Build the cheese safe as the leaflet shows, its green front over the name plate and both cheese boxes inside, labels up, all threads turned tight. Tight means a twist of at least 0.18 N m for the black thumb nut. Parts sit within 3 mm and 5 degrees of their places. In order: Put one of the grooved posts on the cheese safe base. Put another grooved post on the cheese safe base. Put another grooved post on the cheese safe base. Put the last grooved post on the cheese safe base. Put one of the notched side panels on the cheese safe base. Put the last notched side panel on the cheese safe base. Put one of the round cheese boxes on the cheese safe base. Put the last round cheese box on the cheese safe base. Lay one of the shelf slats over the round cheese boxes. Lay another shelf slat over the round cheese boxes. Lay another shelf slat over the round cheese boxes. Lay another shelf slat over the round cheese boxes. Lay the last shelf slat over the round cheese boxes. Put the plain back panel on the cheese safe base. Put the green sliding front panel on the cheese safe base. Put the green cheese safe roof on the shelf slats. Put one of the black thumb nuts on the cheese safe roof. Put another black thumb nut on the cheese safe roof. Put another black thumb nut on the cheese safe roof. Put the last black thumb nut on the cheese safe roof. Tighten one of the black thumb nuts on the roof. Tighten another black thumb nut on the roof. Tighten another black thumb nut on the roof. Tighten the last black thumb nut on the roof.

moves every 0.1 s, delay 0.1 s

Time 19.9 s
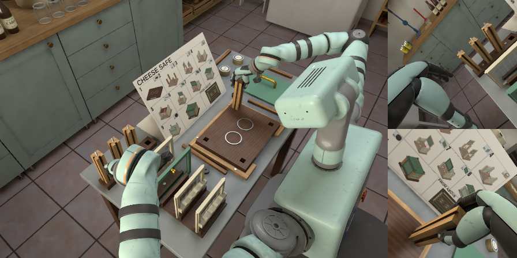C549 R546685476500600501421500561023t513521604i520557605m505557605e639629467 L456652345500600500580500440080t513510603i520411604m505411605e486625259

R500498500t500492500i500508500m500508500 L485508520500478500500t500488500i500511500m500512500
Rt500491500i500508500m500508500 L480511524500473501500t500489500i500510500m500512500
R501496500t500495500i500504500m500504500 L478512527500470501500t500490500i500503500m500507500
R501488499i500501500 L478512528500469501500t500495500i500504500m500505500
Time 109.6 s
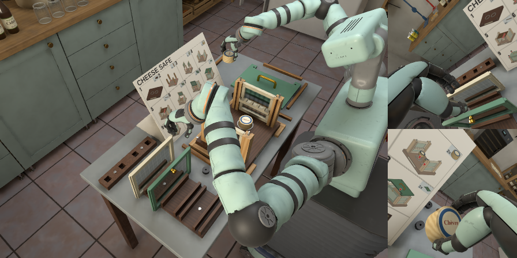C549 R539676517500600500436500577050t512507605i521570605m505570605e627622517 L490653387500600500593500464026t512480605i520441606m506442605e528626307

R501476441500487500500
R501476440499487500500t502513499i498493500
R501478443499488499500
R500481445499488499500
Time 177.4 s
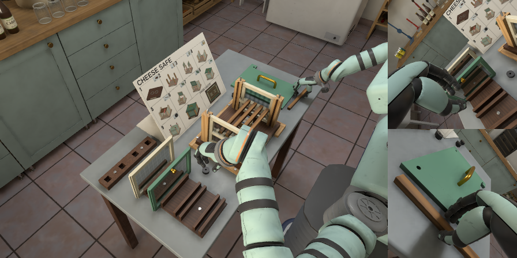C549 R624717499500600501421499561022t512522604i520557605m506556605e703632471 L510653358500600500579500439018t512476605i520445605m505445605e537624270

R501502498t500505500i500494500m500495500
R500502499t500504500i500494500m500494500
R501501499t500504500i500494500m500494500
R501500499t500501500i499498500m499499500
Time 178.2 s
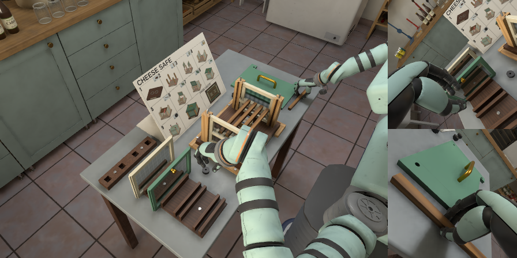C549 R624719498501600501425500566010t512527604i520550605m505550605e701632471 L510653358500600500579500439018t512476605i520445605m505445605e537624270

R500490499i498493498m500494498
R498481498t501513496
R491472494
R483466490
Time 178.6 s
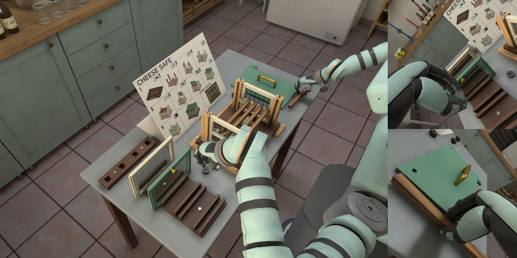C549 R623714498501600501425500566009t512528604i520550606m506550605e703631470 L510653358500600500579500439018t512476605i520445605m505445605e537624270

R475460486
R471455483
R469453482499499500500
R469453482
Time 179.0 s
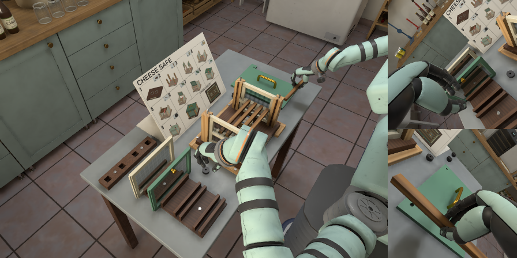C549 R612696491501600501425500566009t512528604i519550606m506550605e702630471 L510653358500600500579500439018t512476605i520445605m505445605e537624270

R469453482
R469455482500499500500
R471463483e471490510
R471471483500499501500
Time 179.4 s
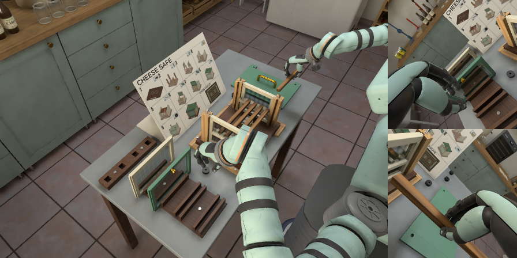C549 R598677484501600500424501565009t512528604i519550606m506550605e692628475 L510653358500600500579500439018t512476605i520445605m505445605e537624270

R466480481
R459489477500499500500
R453494473
R450495471500499501500
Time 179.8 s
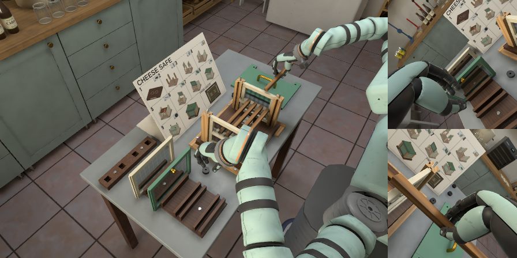C549 R582670475501600500423501564009t512528604i519550606m506550605e675623479 L510653358500600500579500439018t512476605i520445605m505445605e537624270

R449495471501498501500
R449496471
R450496471500499501500
R451496472e446496483
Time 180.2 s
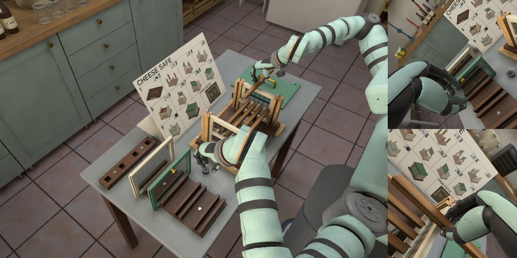C549 R559668462501600500422501563009t512528604i519550606m506550605e649620478 L510653358500600500579500439018t512476605i520445605m505445605e537624270

R454497474500499502500e451499481
R459499477e458502481
R469504483500499501500
R478507488
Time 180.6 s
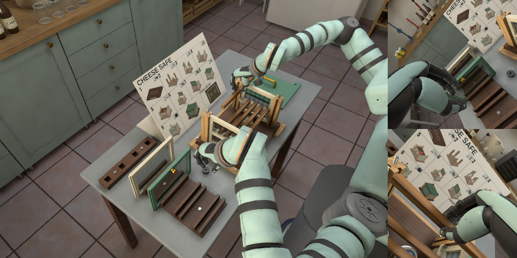C549 R539668450501600500422501562009t512528604i519550606m506550605e627619469 L510653358500600500579500439018t512476605i520445605m505445605e537624270

R489505494
hold
hold
R502499501
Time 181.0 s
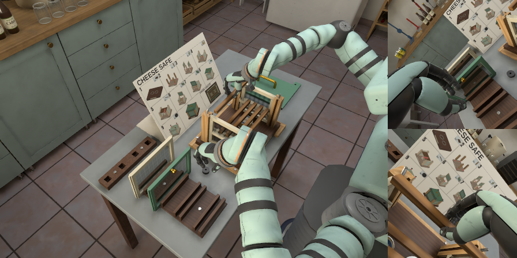C549 R535670448501600500421501562009t512528604i519550606m506550605e621620466 L510653358500600500579500439018t512476605i520445605m505445605e537625270

hold
hold
hold
R502498501 L502498500
hold
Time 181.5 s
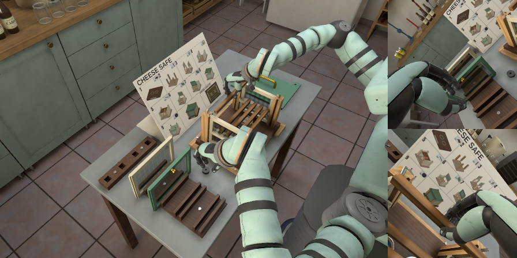C549 R534670448500600500421500562009t512528604i519550606m506550605e621621466 L510653358500600500579500439018t512476605i520445605m505445605e537625270

hold
hold
R502504501504499500500
R503508501506499500500
R502507499504500500500
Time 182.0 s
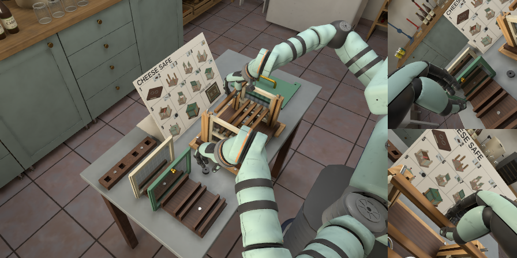C549 R535671449500600502421499561009t512528604i519550606m506550605e621621466 L510653358500600500579500439018t512476605i520445605m505445605e537625270

R500505497
R500506498
R501509499499500501500
R502516501497500502500t500512496i500493497
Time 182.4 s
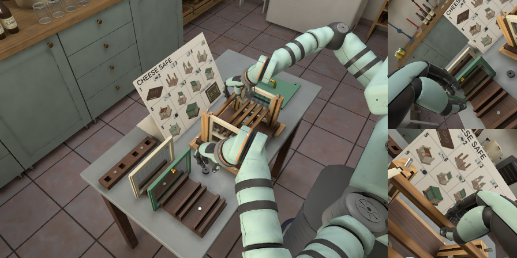C549 R534675448501600506421497561009t512528604i519550606m506550605e619622466 L510653358500600500579500439018t512476605i520445605m505445605e537625270

R503523502497500503500
R503529501498500502500
R502530500
R501518500
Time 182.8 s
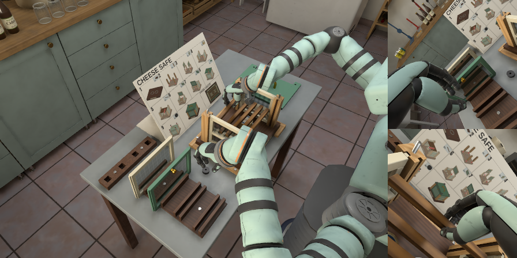C549 R535685448498600502421497561009t511528604i521549605m506550605e620628468 L510653358500600500579500439018t512476605i520445605m505445605e537625270

R501505500
R502499500
hold
hold
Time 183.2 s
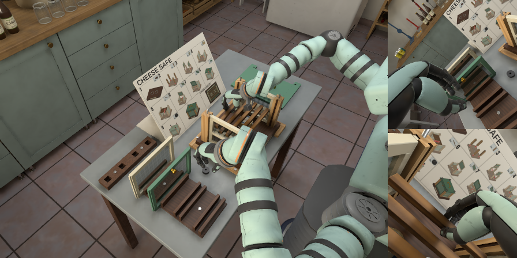C549 R535690448498600502421497561009t511528604i521549605m506550605e619631469 L510653358500600500579500439018t512476605i520445605m505445605e537625270

hold
R501500501501504499500t502513496i498494499m499493497
R501502501502508498500
R501504500
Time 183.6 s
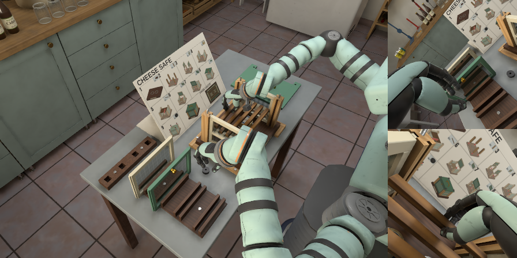C549 R535691449499600503424497564009t511528604i520549606m506550605e618630468 L510653358500600500579500439018t512476605i520445605m505445605e537625270

R501505499
R502504500501500500500
R502503500
hold
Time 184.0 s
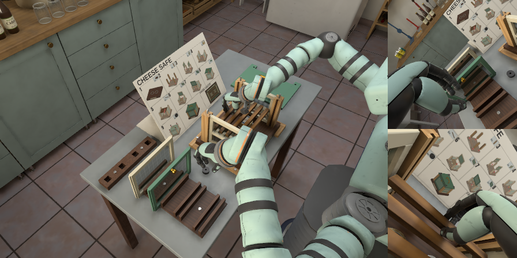C549 R535693448500600505425497566009t511528604i520549606m505550605e616631467 L510653358500600500579500439018t512476605i520445605m505445605e537625270

hold
Rt502510497i499495498m500495498 L494502505t500502500i500498500m500498500
R501499501t501503499i500498499m500498499 L486506511m500497500
Rt500499500i500501500m500501500 L478511517i500498500
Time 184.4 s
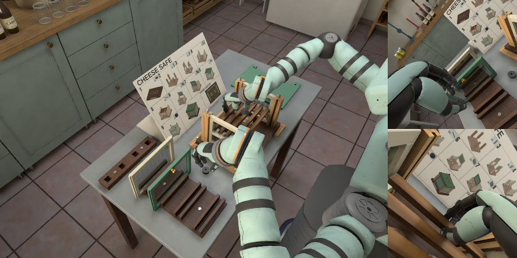C549 R535693448500600505425497566010t511528604i520549606m505550605e616631467 L508654359500600500579500439019t512477605i520445605m505445605e536625271

Rt500499500i500502500 L470515522
R501498501t500499500i500502500m500502500 L463519527
R501496501t500498500i500503500m500503500 L458522530
R501488500t500497500i500503500m500503500 L456523531e479509536
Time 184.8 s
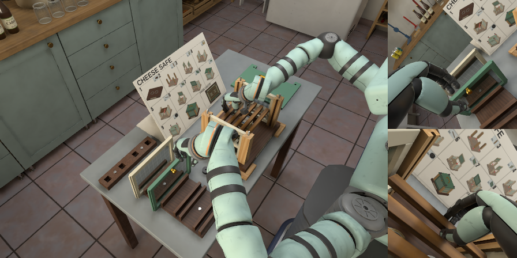C549 R534693449500600505425497566014t511525604i520551606m505552605e616631467 L493662369501600500579499439022t512478605i520443605m505443605e529626281

R502479500 L456522532
R509472503 L457521531
R518469506t501501500i500502500 L461521528
R531470512499500500500 L469518523
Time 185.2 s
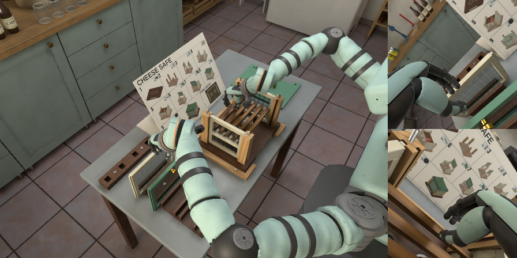C549 R535686449500600505425497567019t511523604i520554606m505554605e618627467 L475671381501600500579499439022t512478605i520443605m505442605e520631297

R542472517 L478514517
R551473520499500500500 L490507509
R555473521498501499500t501500500
R557474522 L501498500
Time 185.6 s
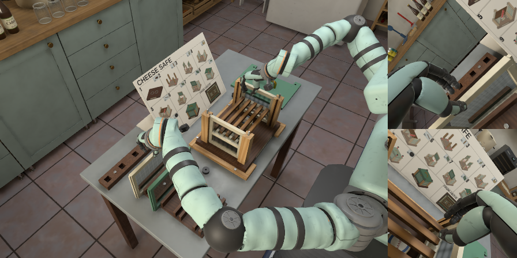C549 R555673458499600504425497567018t512524604i520555606m505554605e636620474 L464678389501600500579499439022t512478605i520443605m505442605e517636308

R557476522499500499500i500499500
R557477522 L501498500
R557477523498500499500
R556477522
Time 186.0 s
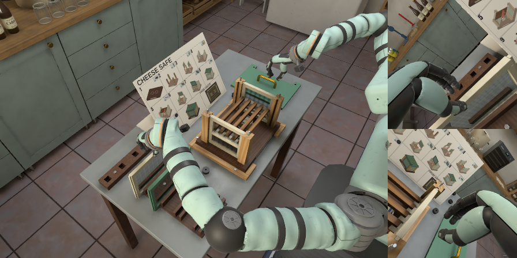C549 R579663467499600502425498567018t513524604i520554606m505554605e664618478 L464678389500600500579500439022t512478605i520443605m505442605e517636308

R553478520
R543482517499500498500
R531486512
R517492506
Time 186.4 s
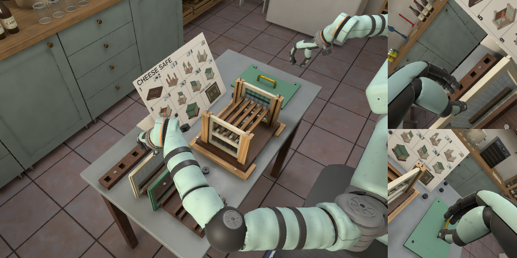C549 R600655476499600500425499567018t513524604i520554606m505554605e689622474 L465678389500600500579500439022t512478605i520443605m505442605e517636308

hold
hold
hold
R501498499
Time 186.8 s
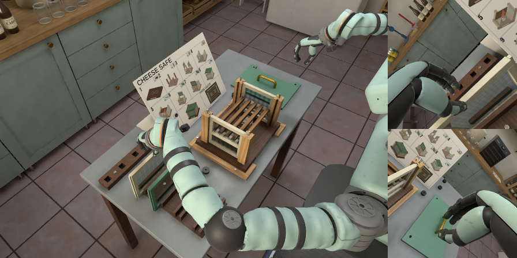C549 R602654477500600500425500567018t513524604i520554606m505554605e693623473 L464678389500600500579500439022t512478605i520443605m505442605e517636308

hold
R501498499
R501498498 L501498499
hold
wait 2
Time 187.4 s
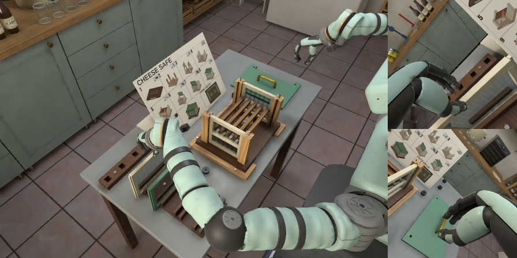C549 R602653476500600500425500567018t513524604i520554606m505554605e693623473 L464678389500600500579500439022t512478605i520443605m505442605e517636308

L501506499499499500500
L501513499
L501513499
L501510499
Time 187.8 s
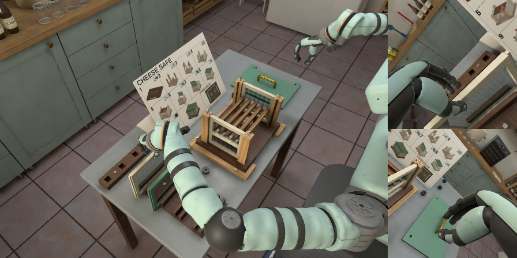C549 R602653477500600500425500567018t513524604i520554606m505555605e693623473 L464682389500600499580500439022t512478605i520443605m505442605e517638308

L501505499
R501498499
hold
hold
L501499499501500500500t500495500i500502500m500503500
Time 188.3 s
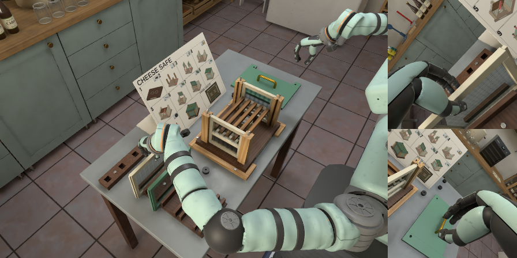C549 R602653476500600500425500567018t513524604i520554606m505554605e693623473 L464684389500600499580500439022t512478605i520443605m505442605e516639308

L501500500t500493500i500505500m500505500
L501500500t500493500m500505500
Lt500493500i500505500m500506500
L501499499t500494500i500505500m500506500
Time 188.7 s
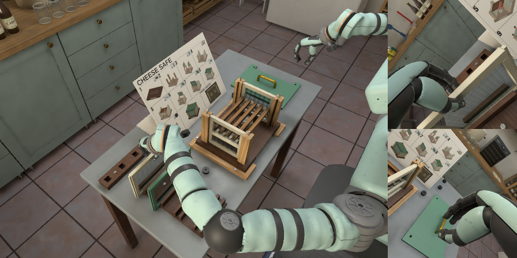C549 R602653476500600500425500567018t513524604i520554606m505554605e693623473 L464685389500600500580500439013t512472605i520447605m505447606e516639308

Lt500498499i500505500m500503499
Lt501494498i499501500
L500498499t501488495i499503498m500504497
L500489499t502482493i498505497m500506497
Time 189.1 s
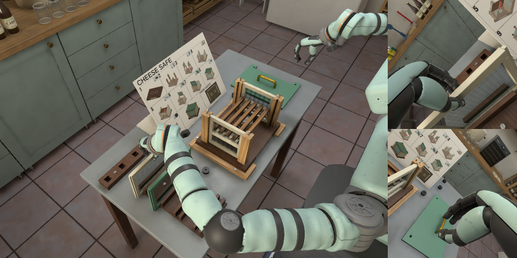C549 R602653477500600500425500567018t513524604i520554606m505554605e693623473 L464685389500600500580500439009t512471605i520449606m505449605e516639308

L501478500i499507497m500507497
L504469501m499508497
L508462505t502485495
L515458513e503481513
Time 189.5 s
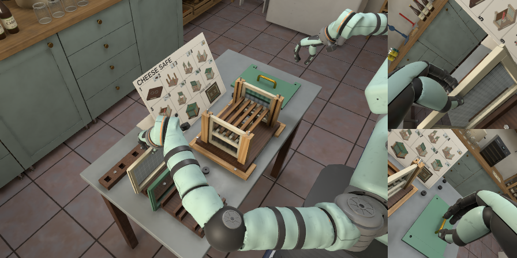C549 R602653476500600500425500567018t513524604i520554606m505554605e693623473 L465675389500600500580500440007t513468604i520449605m505449605e517636308

L523457521
L528454526
L530451528499500500500
L530451527
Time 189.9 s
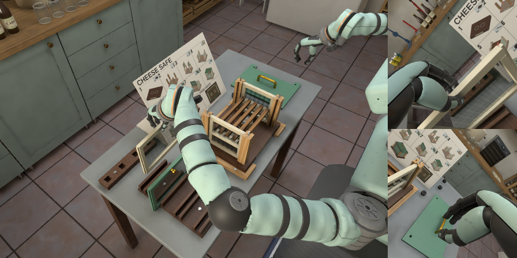C549 R602653477500600500425500567018t513524604i520554606m505554605e693623473 L475656399500600500580500439007t513469605i520449605m505449605e518627315

L529454526
L528463525
L529474526500500501500
L534482531499500501500
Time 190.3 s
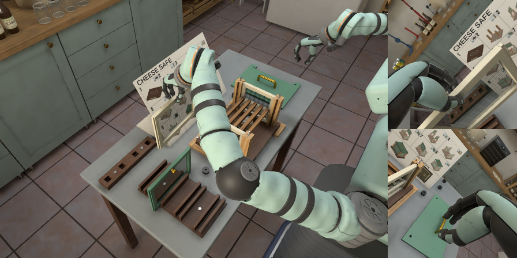C549 R603653477500600500425500567018t513524604i520554606m505554605e693623473 L487639411500600499580500440007t513469605i520449605m505449605e523618327

L539485537
L544488541e521486538
L546490542500500501500
L546493542
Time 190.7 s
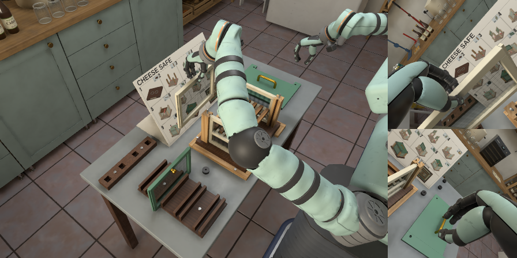C549 R602653477500600500425500567018t513524604i520554606m505554605e693623473 L504633429499600498580499440007t513469605i520449605m505449605e530611342

L545496542
L540498538500501501500
L535501532
L527508523500500500500t501485494
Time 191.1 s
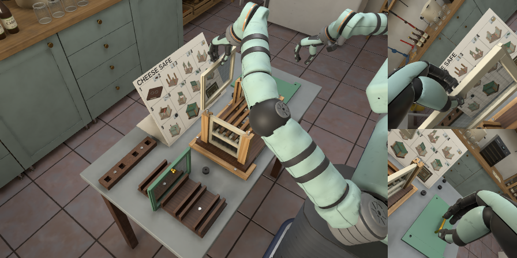C549 R603653477500600500425500567018t513524604i520554606m505554605e693623473 L523632447498600497579499439007t513469605i520449605m505449605e543609360

L519512515
L510509507
hold
hold
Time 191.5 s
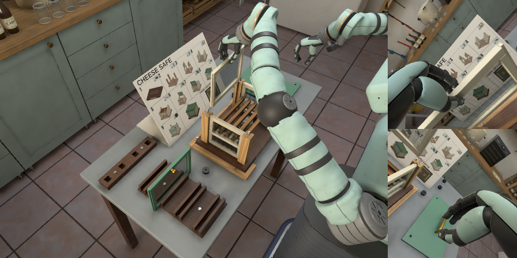C549 R603653477500600500425500567018t513524604i520554606m505555605e693623473 L530637454498600496580499439007t512469604i520449605m505449605e549611368

hold
hold
hold
hold
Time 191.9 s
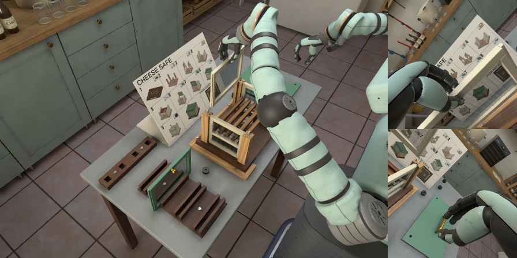C549 R603653477500600500425500567018t513524604i520554606m505554605e693623473 L530637454498600497580499439007t512469604i520449605m505449605e549611368

L499499497
hold
hold
hold
L503503498500501502500
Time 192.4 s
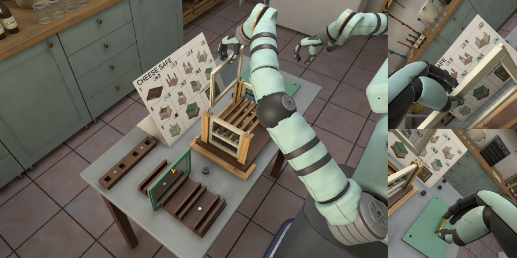C549 R603653477500600500425500567018t513524604i520554606m505555605e693623473 L529637454498600497579499439007t512469604i520449605m505449605e548611368

L504507497499502504500
L502506497
L501505498
L501504499t500486495i498508498
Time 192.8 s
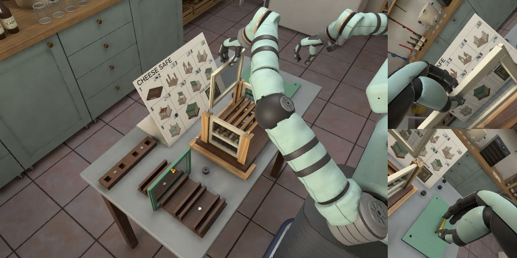C549 R603653477500600500425500567018t513524604i520554606m505554605e693623473 L530639453494600496578502438007t512469604i520449605m505449605e547612367

L501503499
L501502498
hold
hold
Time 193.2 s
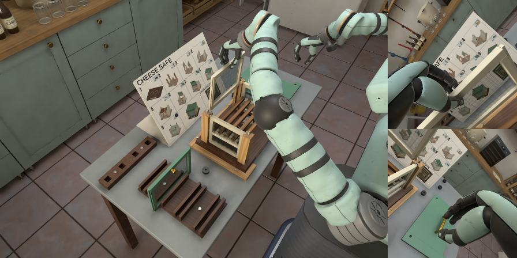C549 R603653477500600500425500567018t513524604i520554606m505554605e693623473 L530642454495600496578501438007t512469605i520449605m505449605e547613367

hold
L500498499
L500498499501499499500
L500500497502499498500
L499502496
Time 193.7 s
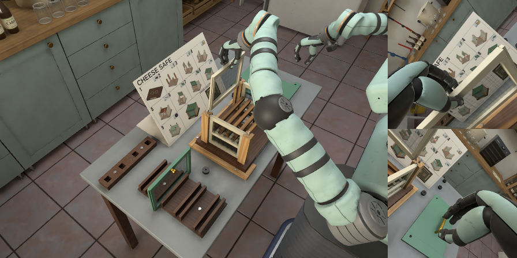C549 R603653477500600500425500567018t513524604i520554606m505554605e693623473 L530642454495600496579501438007t512469605i520449605m505449605e547613367

L499503496502500499500
L499502496
hold
L500499498
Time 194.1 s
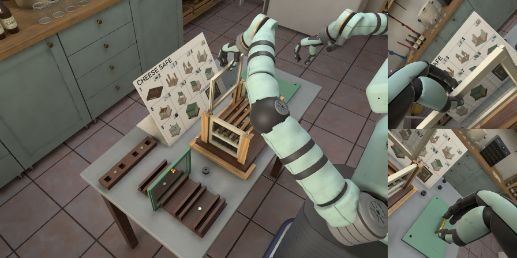C549 R602653477500600500425500567018t513524604i520554606m505554605e693623473 L530643453497600499579502439007t512469605i520449605m505449605e544613365

hold
hold
L500508497501500499500
L499519496502500499500
L499528496502500499500
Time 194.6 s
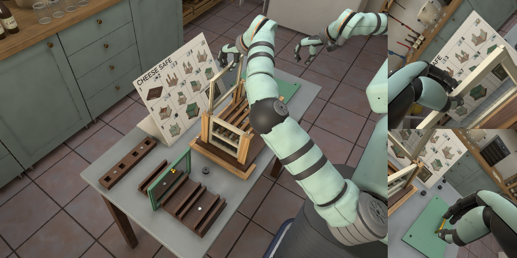C549 R603653477500600500425500567018t513524604i520554606m505554605e693623473 L530645453498600499579501439007t512469605i520449605m505449605e543614365

L500535497e490513498
L501540499
L501541499
L501538498
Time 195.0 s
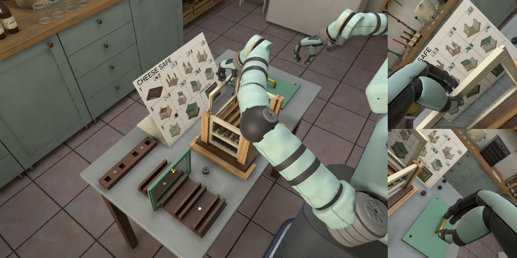C549 R602653477500600500425500567018t513524604i520554606m505554605e693623473 L530661453498600501579502439007t512469605i520449605m505449605e538619363

L500532498
L500523498
L501514498
L501508498
